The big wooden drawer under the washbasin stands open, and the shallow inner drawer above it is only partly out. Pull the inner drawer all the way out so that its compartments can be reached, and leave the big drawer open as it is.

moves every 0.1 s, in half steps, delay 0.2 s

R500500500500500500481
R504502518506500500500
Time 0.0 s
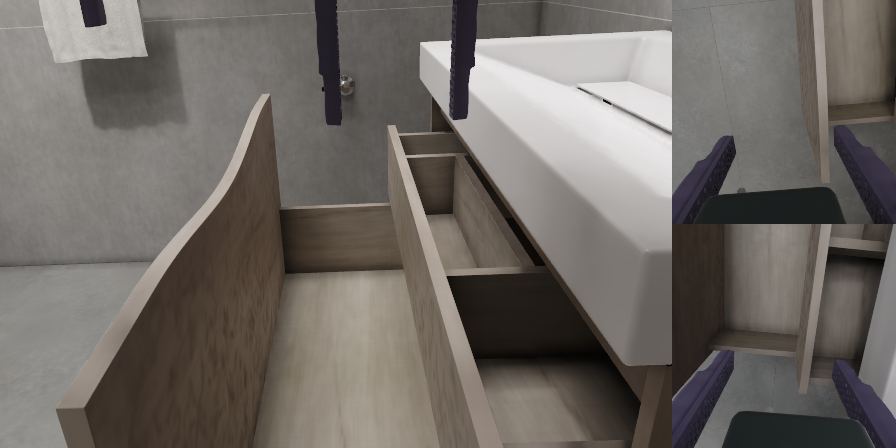C523 R510525354500600500600500498080e542473310 L444506361500600500600500498080e390450350

R508508545511500500462
R514512575516500499500
R518516597518500499500
R522518607520500500500
R523520611520500500500
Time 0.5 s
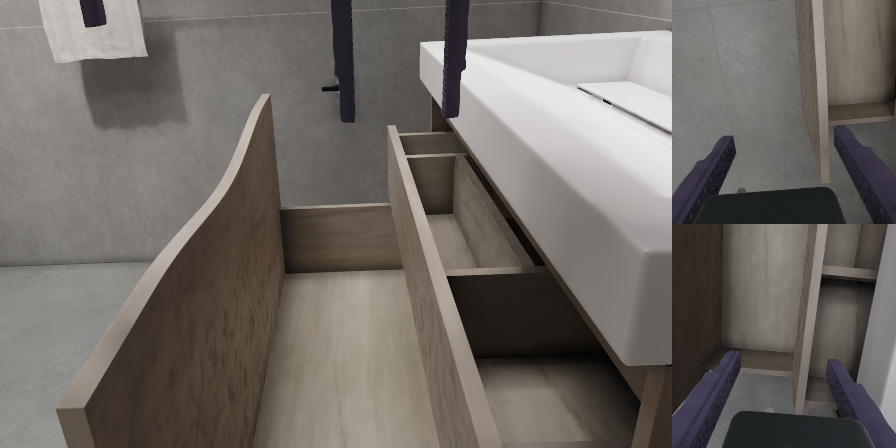C523 R512527364500600507600500498065e541473312 L444506361500600500600500498080e390450350

R523524611521500499500
R525526609521500499500
R526532605521500499500
R529538605521500499500
R528544587520500498500
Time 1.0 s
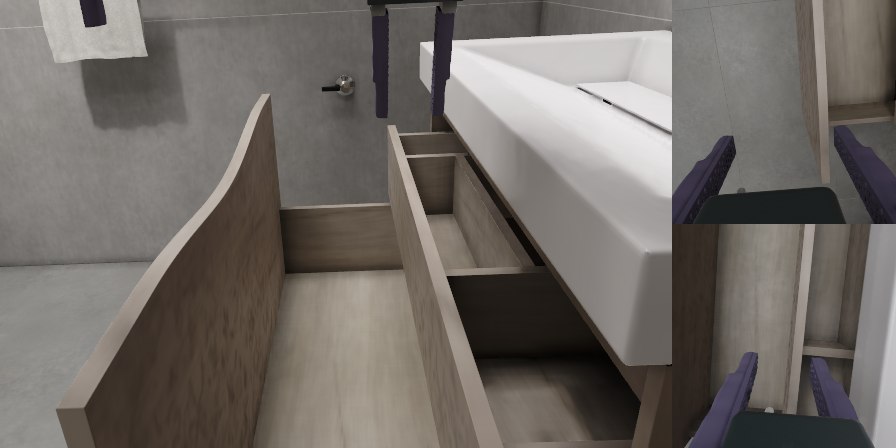C523 R517533391500597523600501498042e534473323 L444506361500600500600500498080e390450350

R527546563520500498500
R519536534517500498500
R511518514
hold
hold
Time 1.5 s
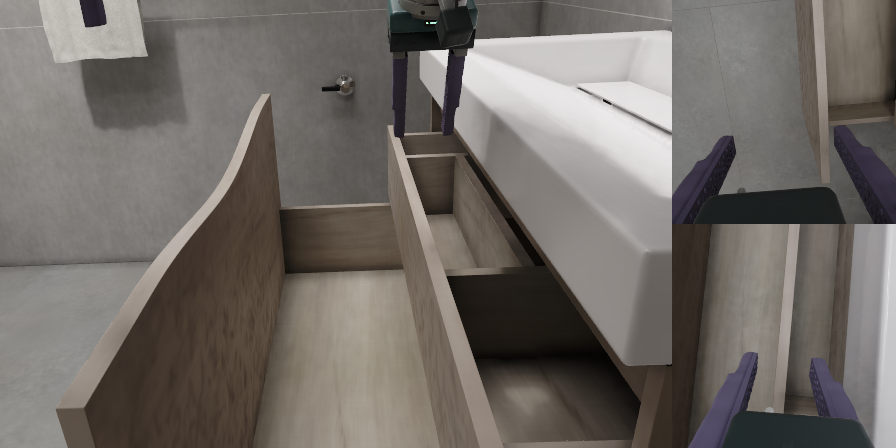C523 R523542407500593536600500499042e525471332 L444506361500600500600500498080e390450350

hold
R500502500
R500508500e501508499 L500508500e500508500
R500520500e501520499 L500520500e500520500
R500534500e501536499 L500534500e500536500
R500546500e500544500 L500546500e500546500
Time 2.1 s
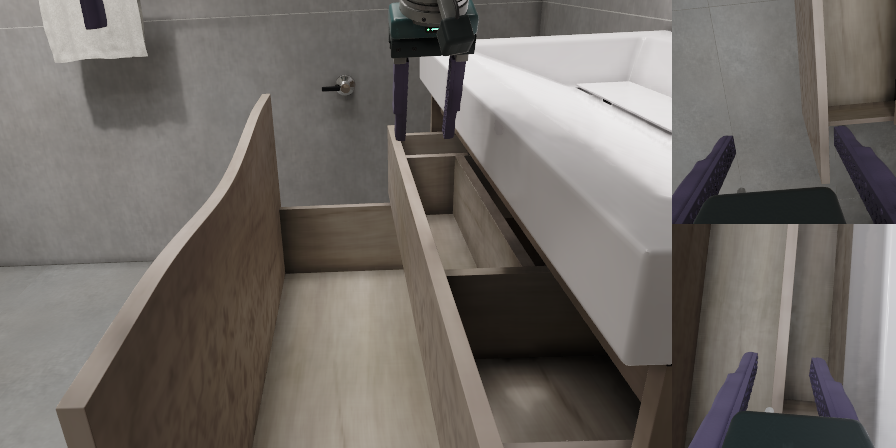C523 R523543408501593537600500498042e525471332 L444507361500600500600500498080e390450350

R500556500e496548501 L500556500e499552499
R500560500e494548503 L500560500e500552497
R500554500e497548500 L500554500e499550499
R500550500e500548500 L500550500e500550500
R500546500e501548499 L500546500e500548500
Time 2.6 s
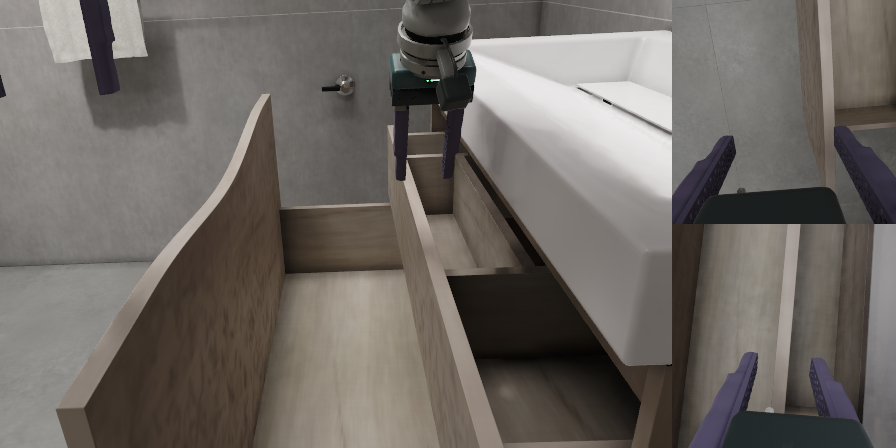C523 R523556407501593537600500498042e524482332 L444520361500600500600500498080e390461349

R500546500e501548499 L500546500e500546500
R500548500e500548500 L500548500e500548500
R500546500e501548499 L500546500e500546500
R500548500e500548500 L500546500e500548500
R500548500e501548499 L500546500e500548500
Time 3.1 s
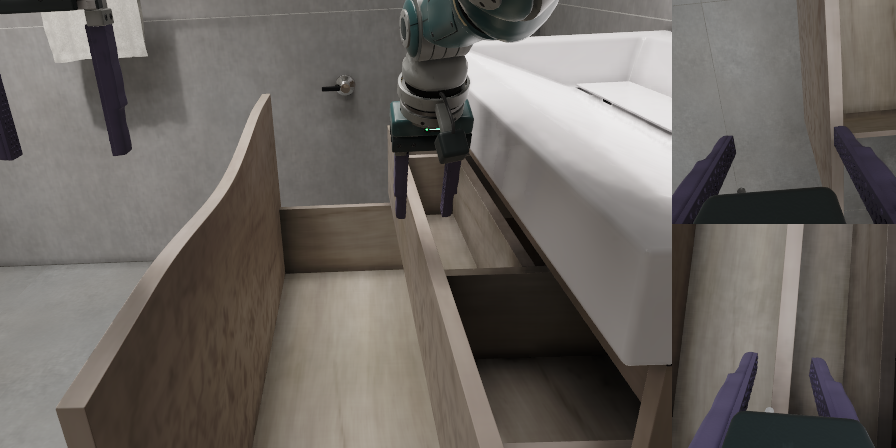C523 R523568407501593537600500498042e524494332 L444532361500600500600500498080e390473349

R500548500e500548500 L500548500e500548500
R500540500e503548497 L500542500e500544500
R500530500e507544496 L500530500e500536503
R500516500 L500514500e501522501
Le500508500
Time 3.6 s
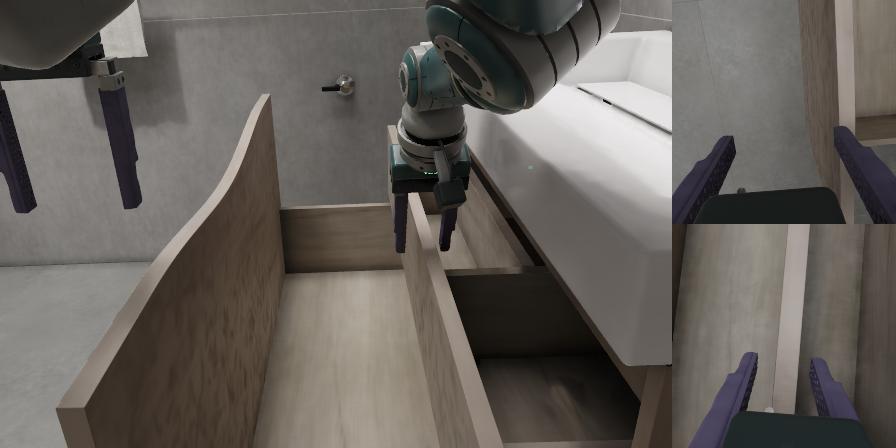C523 R523579407501593537600500498042e524506332 L444543361500600500600500498080e390485349

L500502500
hold
hold
hold
R500500500500500500460
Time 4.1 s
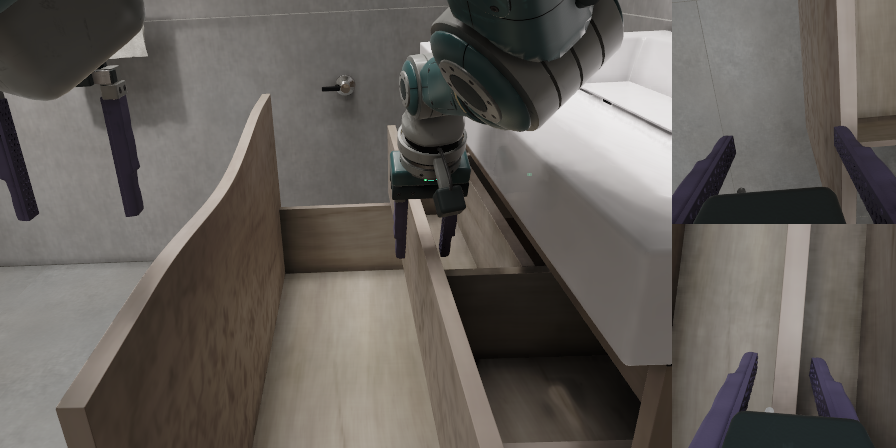C523 R523580407501593537600500498042e525509332 L444544361500600500600500498080e390488350

R500500500500500500460
R500500500500500500460
hold
R500502500500500500464
hold
R500500500
hold
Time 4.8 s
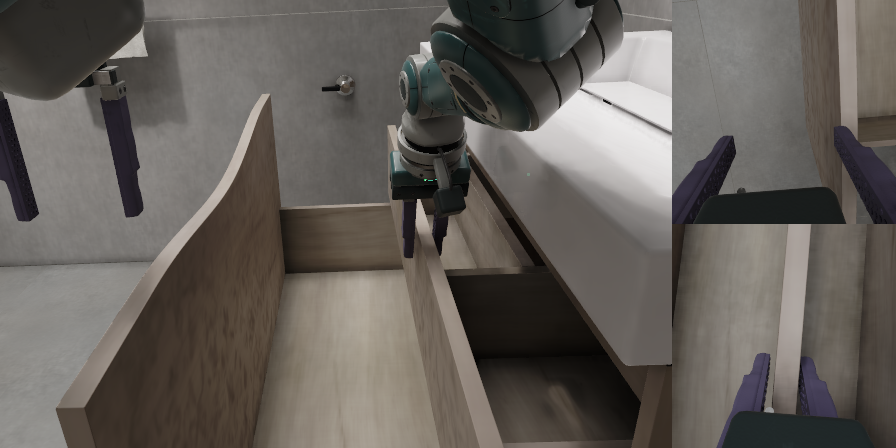C523 R523580407501593537600500498018e525509332 L444544361500600500600500498080e390488350

R494500500
R483500500
R465500501
R438500502501500501500
R416500503
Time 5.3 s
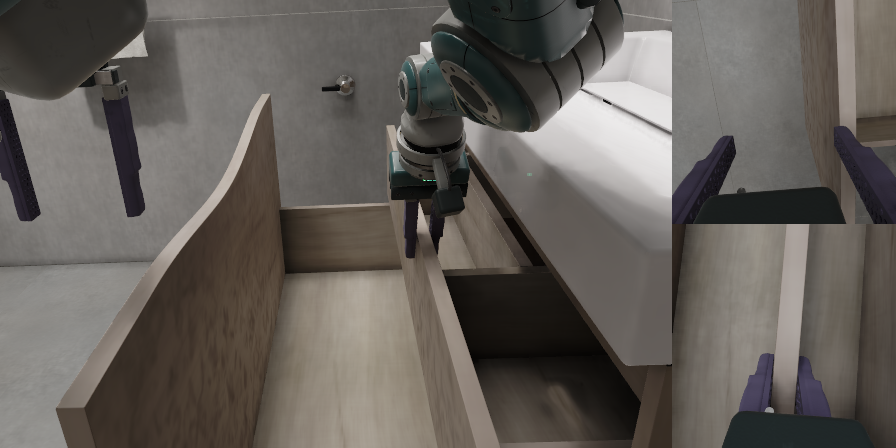C523 R522580407501593537600500498016e525509332 L444544361500600500600500498080e390488350

R400500502
R392500504
R390500504
R394500502
R404500504
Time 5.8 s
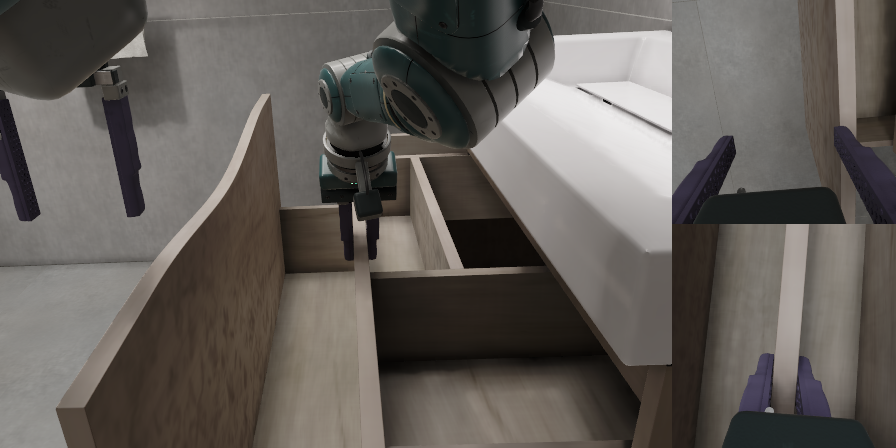C523 R501580408501593537600500498016e517511333 L444544361500600500600500498080e390488350

R419500503
R443500502
R463500502
R483500500
hold
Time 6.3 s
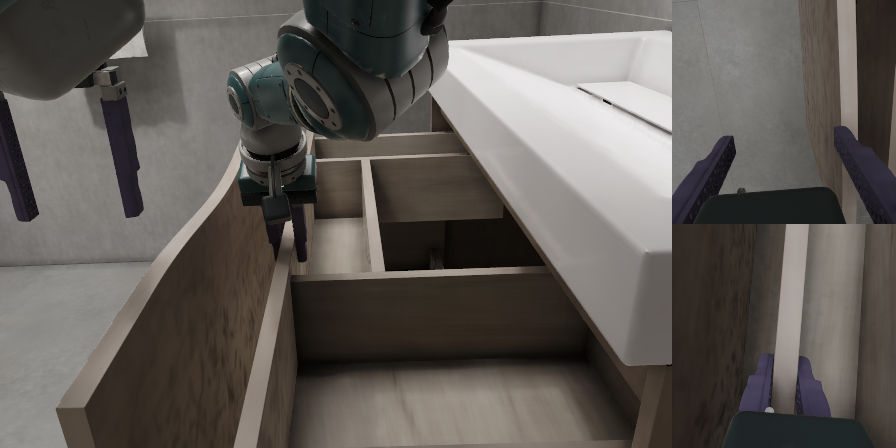C523 R482580408501593537600500498016e503510336 L444544361500600500600500498080e390488350

R497500500
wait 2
R493500501
R489500500
R484500501
R482500501
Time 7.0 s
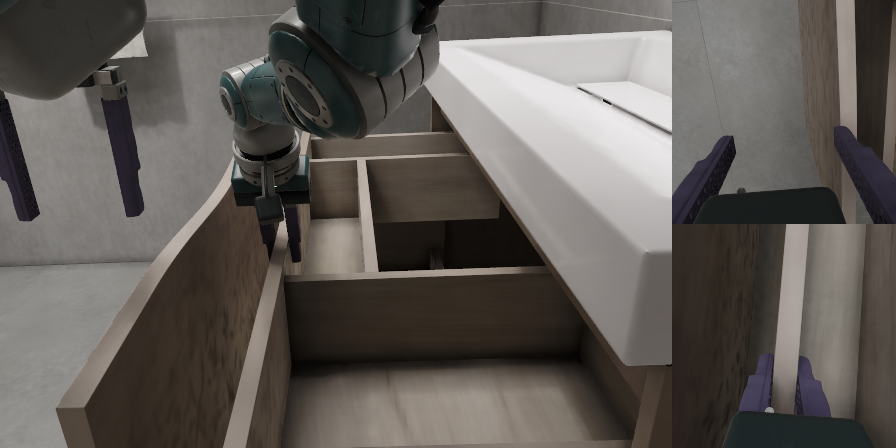C523 R481580408501593537600500498016e502510337 L444544361500600500600500498080e390488349

R482500501
R483500500
R482500501
R479500501
R494500500500500500500
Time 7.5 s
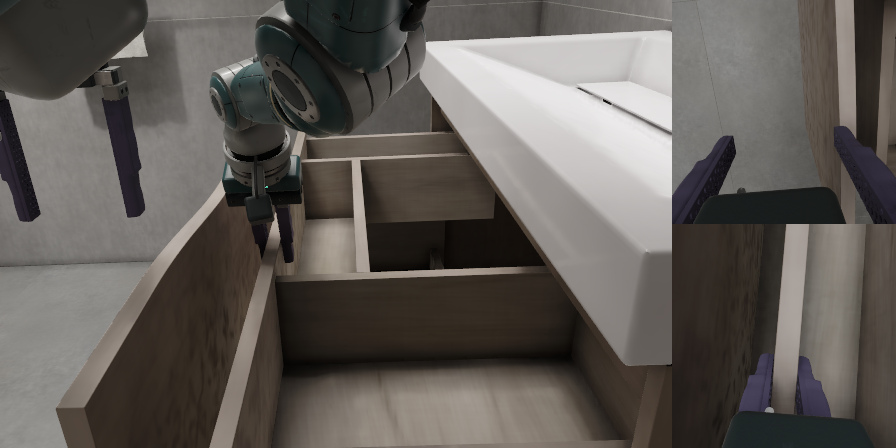C523 R478580408501593537600500498016e500509337 L444544361500600500600500498080e390488350

hold
hold
hold
hold
hold
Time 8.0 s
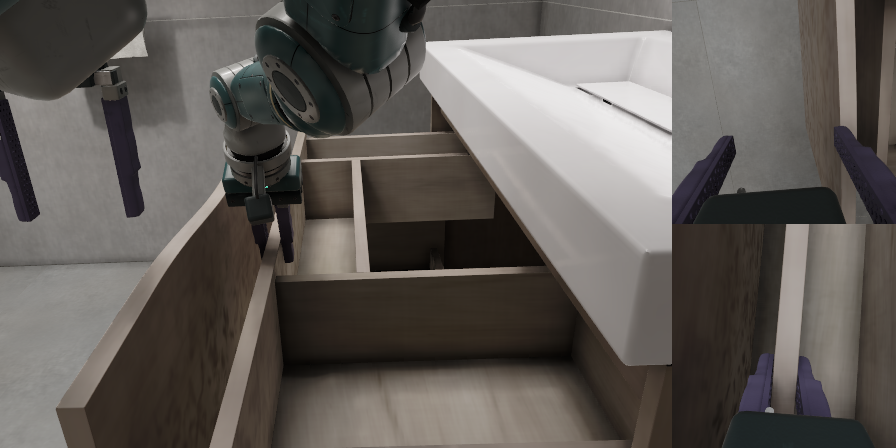C523 R478580408501593537600500498016e500509337 L444544361500600500600500498080e390488349

R494498500500500500526
R494496500
R494492500
R494490500
R494486500
R500486500
R503470500
R503446500
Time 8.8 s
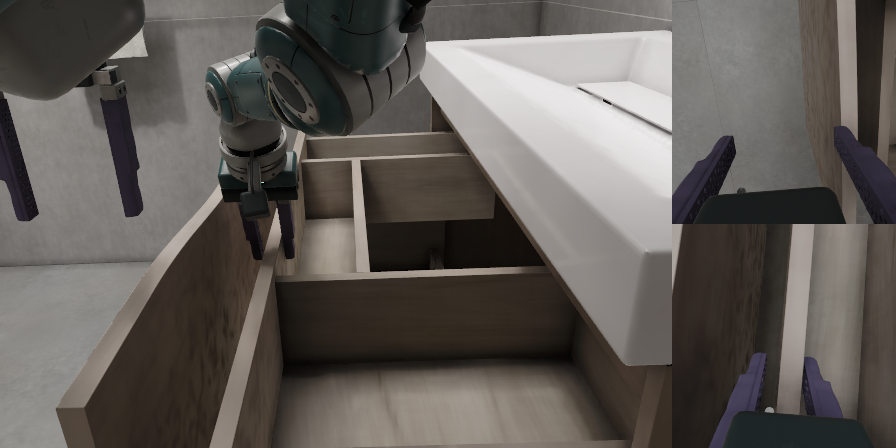C523 R477579408500593537600500498032e500510337 L444544361500600500600500498080e390488350

R500420500
R501404501
R500400500500500500500
R501408499
R500422500
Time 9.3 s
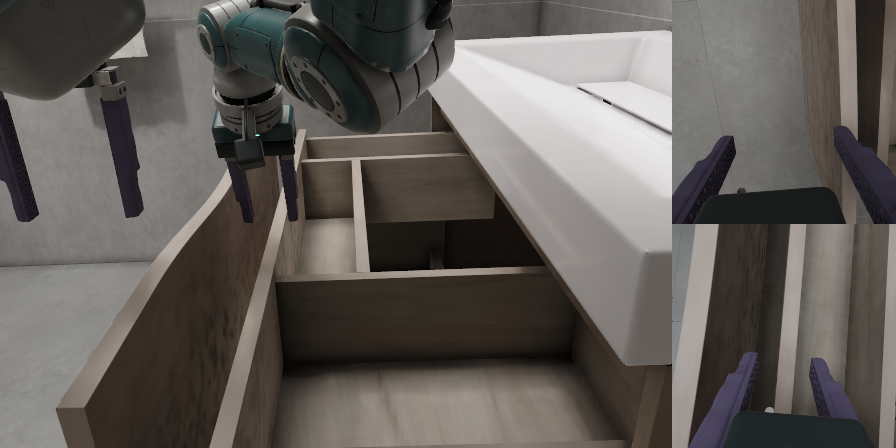C523 R477564408501593538600500498042e505509337 L444544361500600500600500498080e390488349

R500442500
R500466500
hold
hold
hold
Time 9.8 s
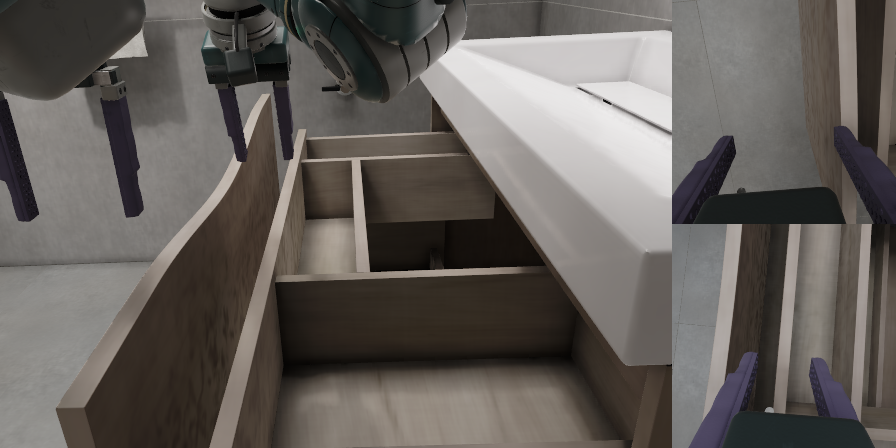C523 R478546408500593538600500498042e506505340 L444544361500600500600500498080e390488349

hold
hold
hold
hold
hold
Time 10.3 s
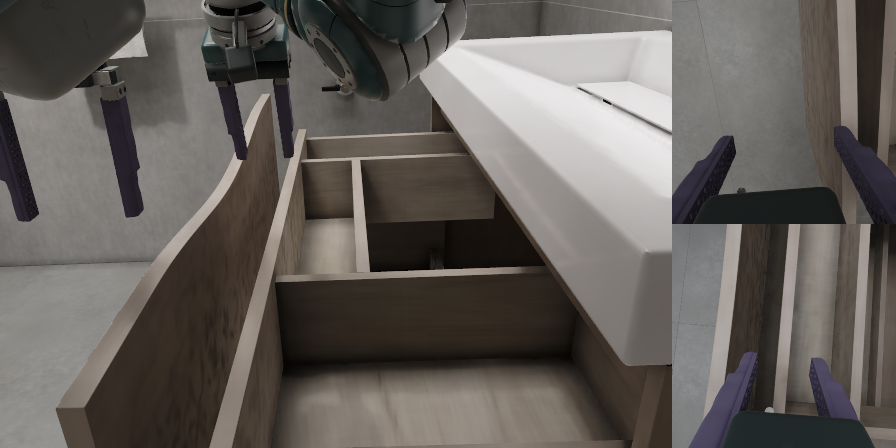C523 R478546408501593537600500498042e506505340 L444544361500600500600500498080e390488349

hold
hold
hold
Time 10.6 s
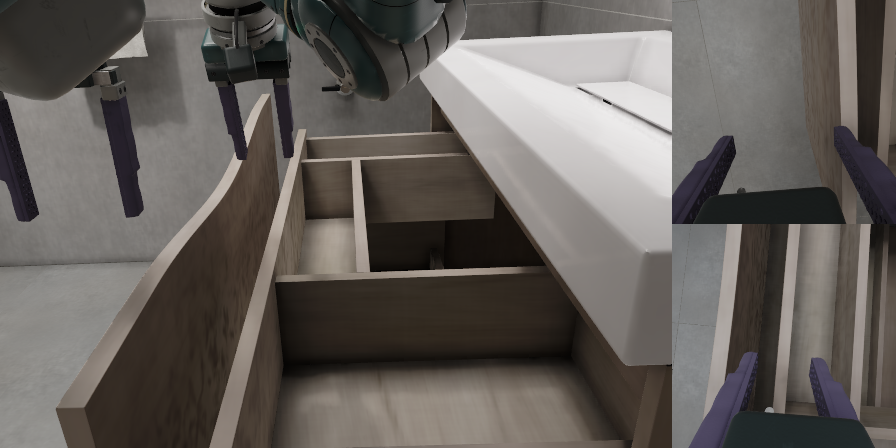C523 R478546408501593537600500498042e506505340 L444544361500600500600500498080e390488349

hold
hold
hold
hold
hold
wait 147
done
